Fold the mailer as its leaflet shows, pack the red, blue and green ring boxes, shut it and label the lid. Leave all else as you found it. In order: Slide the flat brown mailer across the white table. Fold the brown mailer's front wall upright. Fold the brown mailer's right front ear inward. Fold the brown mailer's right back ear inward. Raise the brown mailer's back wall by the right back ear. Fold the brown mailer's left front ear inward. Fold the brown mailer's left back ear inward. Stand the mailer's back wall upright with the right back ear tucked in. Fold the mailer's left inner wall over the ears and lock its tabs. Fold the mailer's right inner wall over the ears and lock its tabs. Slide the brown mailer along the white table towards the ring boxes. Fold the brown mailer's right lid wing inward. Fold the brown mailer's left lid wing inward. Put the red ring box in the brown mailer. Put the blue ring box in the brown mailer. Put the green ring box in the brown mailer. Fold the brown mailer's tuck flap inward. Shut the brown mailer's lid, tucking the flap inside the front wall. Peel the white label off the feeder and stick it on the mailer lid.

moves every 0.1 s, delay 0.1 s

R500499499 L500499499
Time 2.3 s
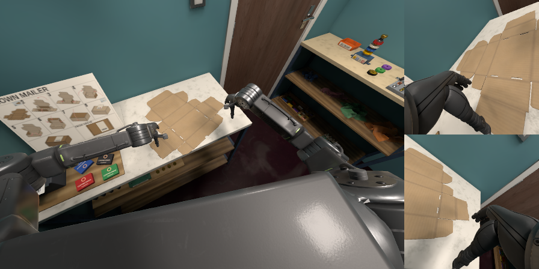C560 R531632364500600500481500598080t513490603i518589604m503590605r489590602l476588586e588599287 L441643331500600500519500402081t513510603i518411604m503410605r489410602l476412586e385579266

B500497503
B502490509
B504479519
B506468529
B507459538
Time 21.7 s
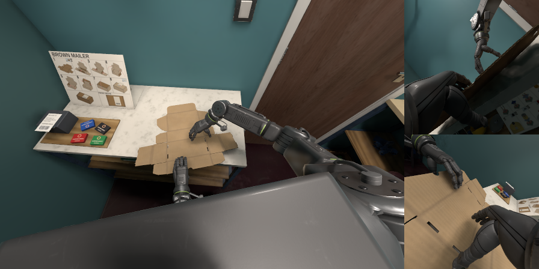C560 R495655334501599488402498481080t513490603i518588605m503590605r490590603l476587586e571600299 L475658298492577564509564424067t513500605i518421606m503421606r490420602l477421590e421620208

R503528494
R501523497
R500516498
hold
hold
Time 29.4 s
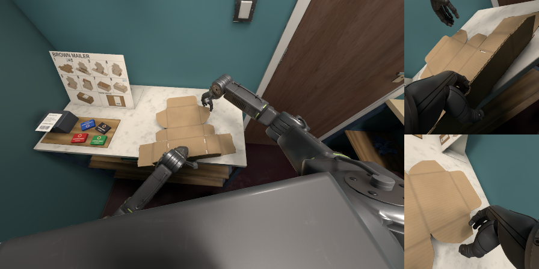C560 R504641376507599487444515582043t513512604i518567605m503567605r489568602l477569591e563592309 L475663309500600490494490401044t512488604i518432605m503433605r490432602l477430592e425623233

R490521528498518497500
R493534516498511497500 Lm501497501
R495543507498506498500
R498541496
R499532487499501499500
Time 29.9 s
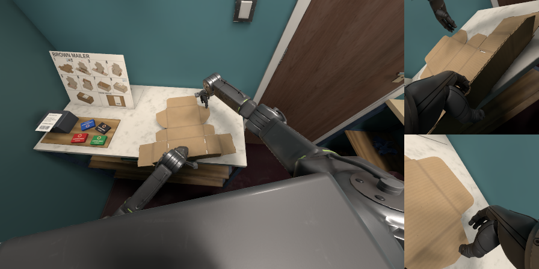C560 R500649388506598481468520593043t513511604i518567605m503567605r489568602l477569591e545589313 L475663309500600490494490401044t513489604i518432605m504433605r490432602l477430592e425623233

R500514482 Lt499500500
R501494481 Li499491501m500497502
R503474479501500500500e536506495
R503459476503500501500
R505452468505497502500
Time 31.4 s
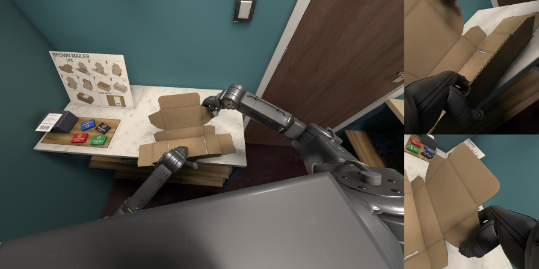C560 R504629356494600502436495577042t513512604i518566606m503567605r489568602l477569591e585593297 L474663309500599490494490401044t512489604i517432605m504432605r490432602l477430592e424623233

R507500466504474508500
R508503486503477507500i500500499 Li501492501
R510507518503480504500
R515513546504483502500
R521519561505485501500 Lt499499500
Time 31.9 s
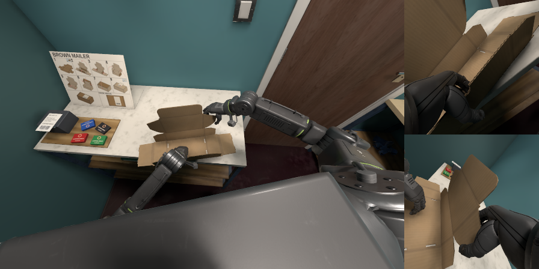C560 R506629345484599503415484551043t513512604i518567605m503567605r489568602l477569591e595589292 L474663309500599490494490401045t513489604i517432605m504432605r490432602l477430592e424623233

R530525558505486502500 Li501493500m499499501
R539530547506486504500i500501501
R547534526505485506500 Li502493500
R552536503505484509500
R548536479504484511500
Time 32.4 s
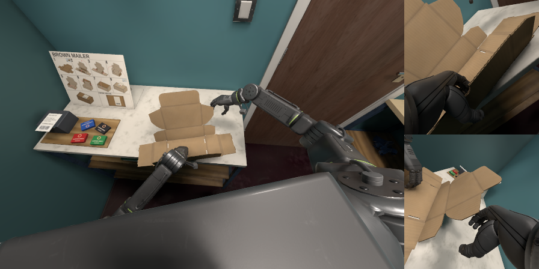C560 R519639366479598505407478529043t513512604i518567605m503567605r489568602l477569591e588590297 L475663309500600490494490401043t512488604i517433605m504433605r490432602l477430592e424623233

R539535461504485513500
R526528460503488511500
R514518472 Lt500500501i502493501
hold
Lm499498502
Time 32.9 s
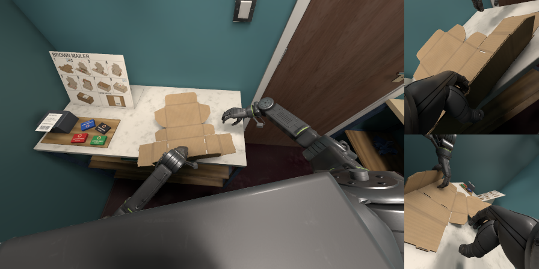C560 R532651355464593504407464510043t513512604i518567606m503567605r489568602l477569591e591597288 L474663309500599490494490401044t512488605i517432605m504433605r490432602l477430592e424623233

Lt501500500
hold
hold
Rt505502501i500504500m500501500
Rt527516498i501516498m500510501r500505501l500501500 Lt500499499i503493500m499497501
Rt543536487i503539488m500529501r499519500l497508498
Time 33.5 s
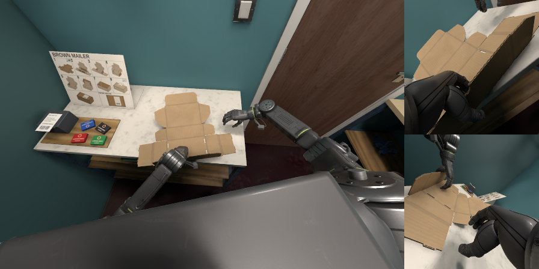C560 R533652354463593504408463509043t515512605i518569606m503568605r489568602l477569591e592597287 L474663309500600490494490401044t513489605i517433606m503433605r490432602l477430592e424623233

Rt540553472i504545480m500547492r498536493l493519493
Rt515558462i504536479m501546484r497541485l491526487
Rt493546467r498530485l493522486 Li501496501
Rt491524481i501504495m500513489r499516489 Lt500501500
Rt497506494i500499500m500505495r499507494l499505495 Li500499501
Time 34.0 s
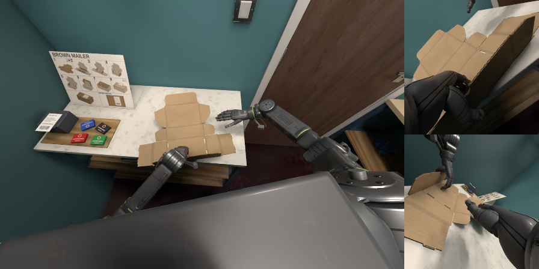C560 R533652354463593504408463509027t555581566i522619584m504623592r486614589l468597578e592597287 L475663309500600490494490401045t513488604i519429605m503433605r490432602l477430592e424623233

Rt498496506i501493507m500478512r500495504 Li499499501
Rt491490513i502487511m500431510r502453515l502479511 Li499500500
Rt482486514i502477516m501411477r505418493l510443504 Lt499500500i499501500
Rt478488509i501482511m501434453r506425459l513434478 Li499501500m501496500
Rt484491504i500488506r503460448l510453462 Li499502500
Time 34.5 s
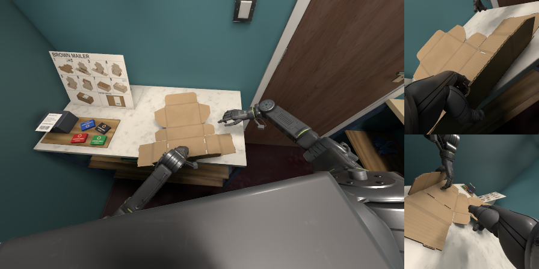C560 R533652354463593504408463509000t540573577i524601598m504544589r490553595l475561587e592597287 L475663309500600490494490401045t513489604i519429606m503433605r490432602l477430592e424623233

Rt492497500i500494503l505485467 Li498503500
Rt498497501m500500494l503500484
Rm500501495 Lt500500501i498504501
R496511507500498501500t500498501l501501497 Lt501494500i499503500m500501500r500504500l500504500
R491528519500495502500 Lt501492500i499504500m500502500
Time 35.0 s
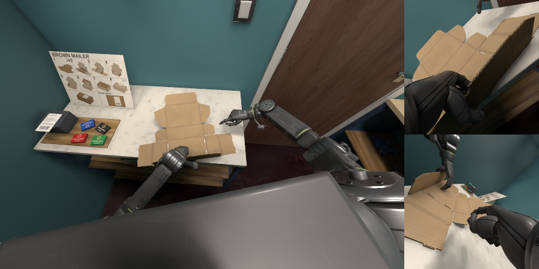C560 R533652354463593504408463509000t528567579i524592602m505534555r492532549l482531547e591597287 L475663309500600490494490401046t512489605i518430605m503432605r490432602l477431592e424623233

R481540520501494502500t499499500l500500499 Lt501492499
R472542511500494502500 Lt500494499i499506500m500504500r500503500l500503500
R472529492 Lt500496499i499506500m500504500r500503500l500503500
R481511474e508508485 Lt500497500i499506500m500504500
R488495461501501499500 Lr500502500l500502500
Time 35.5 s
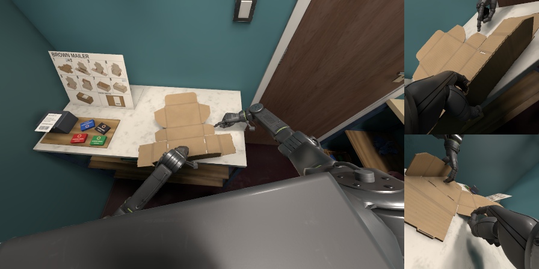C560 R526665357460592501408460503000t527566579i524592602m505534553r492532549l481532546e576601294 L475663309501600490494490401035t513480604i518431605m503435605r490438602l477436592e424623232

R489487454502505498500 Lt500500501r500502500l500502500
R484485454502510496500 Lt500501500r500502500l500502500
R478486457502516495500 Lt500502500m500501500r500502500l500502500
R474488463502519494500
R472490469503522493500 Lt500502500i500506500
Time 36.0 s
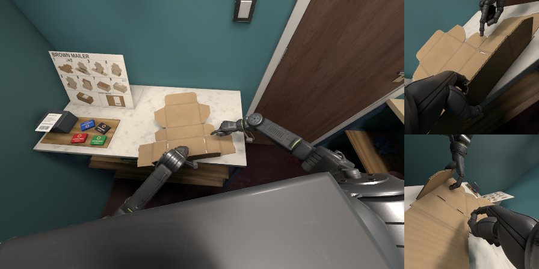C560 R520661342466594507407465513000t527566579i524592602m505534553r492532549l481532546e591601281 L475663309501600490494490401034t513480604i518430605m503437605r490441602l477439592e424623233

R470492475503522493500
R467493481503522494500
R465495487503522495500e486522483 Lt500501500
R465497493502522494500e470539473 Li499505501
R468501502502523492500e458545471
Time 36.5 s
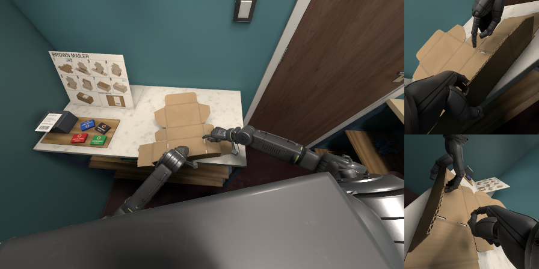C560 R509659333479596518411474538000t527566579i524592602m505534553r492532549l481532546e596600275 L475663309500600490494490401036t513482604i519430604m503438605r490441602l477439592e424623233

R469506510501524492500e447545475
R476507513501520493500e452535482 Lm500499500
R485506510
hold
hold
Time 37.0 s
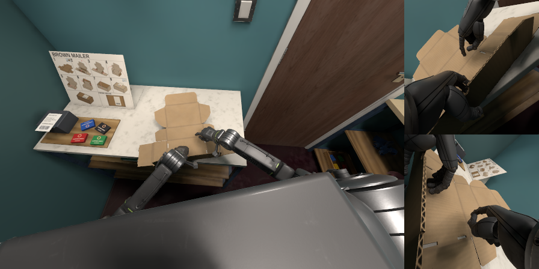C560 R500661336492597523421480558000t527566579i524592602m505534553r492532549l481532546e580615267 L475663310501600490494490401037t513482604i519430605m503437605r490441602l477439592e424623233

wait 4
R499499500
hold
hold
hold
R512490490498493501500
R526482482495485502500
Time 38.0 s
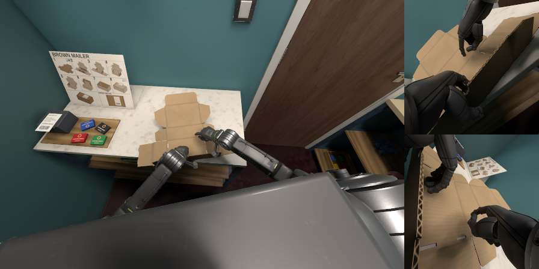C560 R499661337493597523422480560000t527566579i524592602m505534553r492532549l481532546e578616267 L475663310501600490494490401037t513483604i518430605m503437605r490441602l477439592e424623233

R539479480493478503500
R547482483492475504500
R552487489492474504500
R556491491492475504500
R558494485494478504500
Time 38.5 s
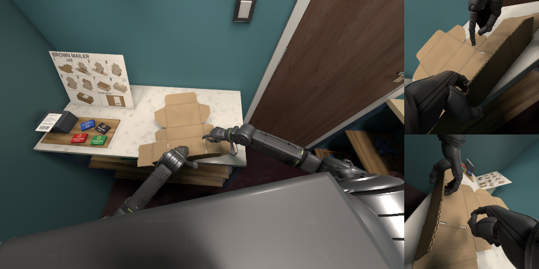C560 R512655330485598513410481539000t527566579i524592602m505534553r492532549l481532546e598599274 L475663310500600490494490401037t513483604i518430605m503437605r490441602l477439592e424623233

R558496475497480505500
R554500463499482506500
R544506456500483507500
R521518453501485507500
R498529458501488508500
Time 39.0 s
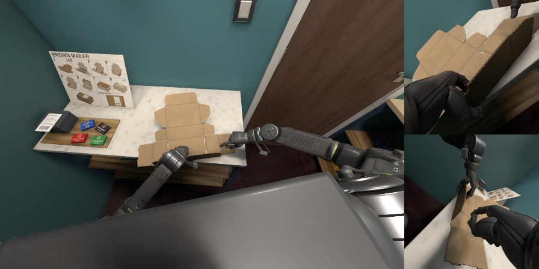C560 R533654320477597503404476514000t527566579i524592602m505534553r492532549l481532546e611583271 L475663310501600490494490401037t513483604i518430605m503437605r490441602l477439592e424623233

R483530483500492506500
R479525510
R477514534
R474506544
R464500541499498499500
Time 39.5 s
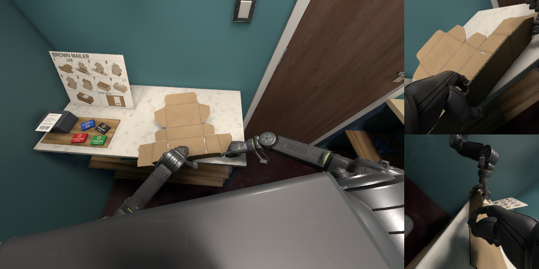C560 R530664315469595501405469503000t527566579i525592602m505534553r492532549l481532546e606592269 L475663310500600490494490401037t513483604i518430605m503437605r490441602l477439592e424623233

R455498532498497499500i499501499
R448499516497494499500
R446499501495492500500i498502499
R451501482494490500500
R460501470494490499500e482508510
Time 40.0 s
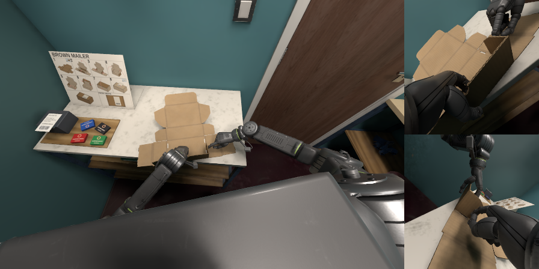C560 R514664326469595496405469498000t527566579i524590602m505534553r492532549l481532546e593600280 L475663309500600490494490401037t513483604i518431605m503437605r490441602l477439592e424623233

R474501472495492499500e491504505
Ri501502499e496501503
R495500492i501502499
hold
Ri501501500
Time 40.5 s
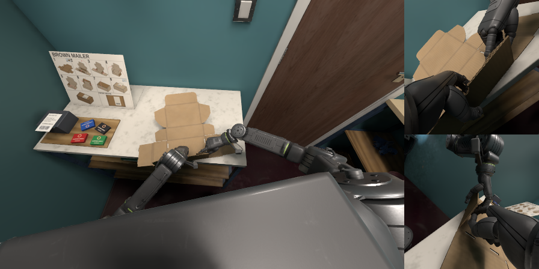C560 R504665318471595487405470491000t527566579i523592602m505534553r492532549l481531546e588602282 L475663310501600490494490401037t513483604i518430605m503437605r490441602l477439592e424623233

hold
Ri502501500
R499500499
R500499503501500501500
R505495518504502502500i501500500
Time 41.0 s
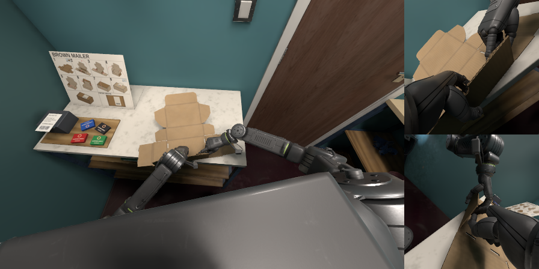C560 R504665317471595487405470491000t527566579i524593602m505534553r492532549l481532546e588602282 L475663309501600490494490401037t513483604i518431605m503437605r490441602l477439592e424623233

R513491533507503504500
R524484537508503505500
R533478533507503505500
R539472523504503505500i499499500
R535467518501502505500
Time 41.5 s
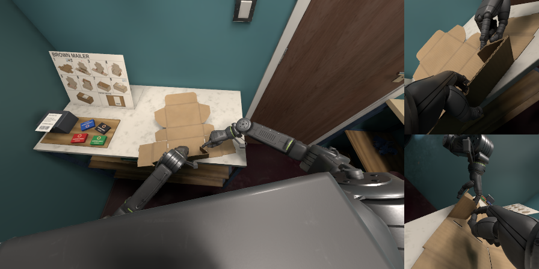C560 R510661328466594494406466491000t527566579i525593602m505534553r492532549l481532546e590601283 L475663309501600490494490401037t513483604i518431605m503437605r490441602l477439592e424623233

R513465518498501504500
R488464523497499503500e493491520
R468465527495498503500e479496530
R462468527495498502500
R471477519
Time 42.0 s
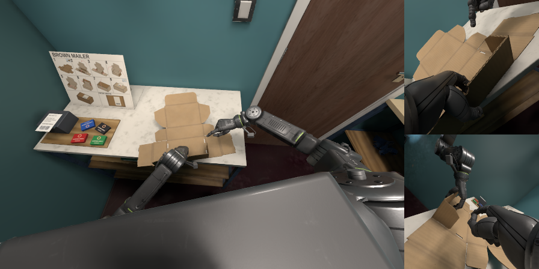C560 R513647336461592494408460493000t527566579i524592602m505534553r492532549l481532546e592596286 L474663310500600490494490401037t513483604i518430605m503437605r490441602l477439592e424623233

hold
hold
hold
hold
hold
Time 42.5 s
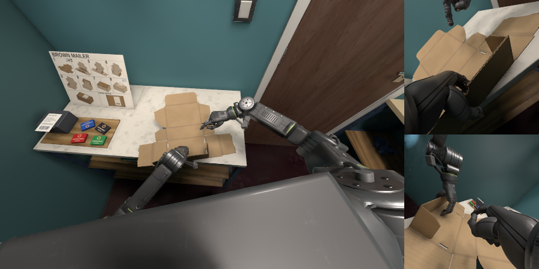C560 R506642341460591490409459493000t527566579i524592602m505534553r492532549l481531546e587596292 L475663309500600490494490401037t513483604i518430605m503437605r490441602l477439592e424623233

Rt500498502m500499501
Rt499485515i498499501m500498513r500499503l500499501
Rt494462525i496498502m499511537r500500527l502496512
Rt491441524i494497503m499540549r497526550l500507536
Rt488442512m499550538r498549549l495537544
Rt489456500m499542517r497558527l494556529
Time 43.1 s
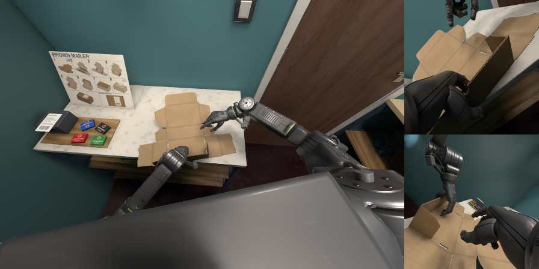C560 R506642341460591490409459493036t522523607i519591604m503552598r491539588l481529570e587596292 L475663309501600490494490401037t513483604i518431605m503437605r490441602l477439592e424623233

Rt493476496m500523502r500539505l496551506
Rm500513499l498524496
Rr500506499l500509496
Rt500501500i500499500m500501500r500501500l500502499
R497493512t500507501i500494500m500492500r500494500l500496502
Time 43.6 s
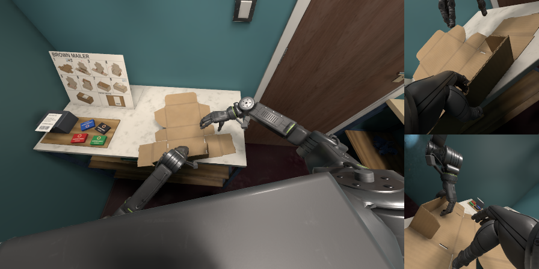C560 R506642341460591490409459493080t513490603i518587605m503589605r489589602l477585587e587596292 L475663309501600490494490401037t513483604i518430605m503437605r490441602l477439592e424623233

R494483531499502499500t500512501i500489500m500487500r500489500l500491504
R493480541498507497500t500514501m500488500r500489500l500490504
R494484539497514494500t500512500i500490499m500488500r500489500l500489503
R496491531496519491500i500499500m500493500r500492500l500494501
R497495525496523489500t500511500i500493500r500491500l500495500
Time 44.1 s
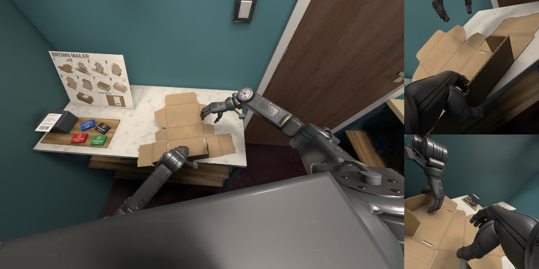C560 R505637351462592490408461499057t513504605i518575605m503575605r489577603l477574592e583594297 L475663309501600490494490401037t513483604i518431605m503437605r490441602l477439592e424623232

R498496523496524489500t500503500i500497500m500498500r500499500l500499500
R497497522495524489500t500503500i500495500m500496500r500496500l500499500
R496498521495524489500t500508499i500496500m500497500
R496498522495524489500t501522495i500489499m500494499e498485513
R495498521495524489500t500505500i500496500m500498500
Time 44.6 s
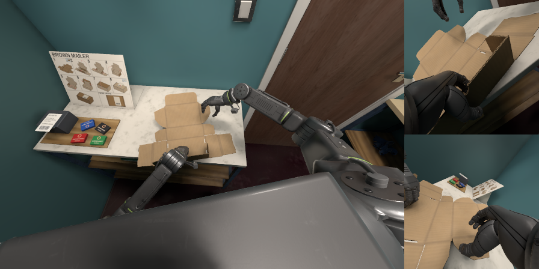C560 R505636362475597494408478534040t513515604i517567605m503568605r489568603l477570592e583590301 L475663309501600490494490401037t513483604i518431605m503437605r490441602l477439592e424623232

R495498522495524489500t500492501i500502500m500501500
R494498522495525489500t499486502
R494498523495525489500m500501500
R494497523496525489500
R493497523496524489500
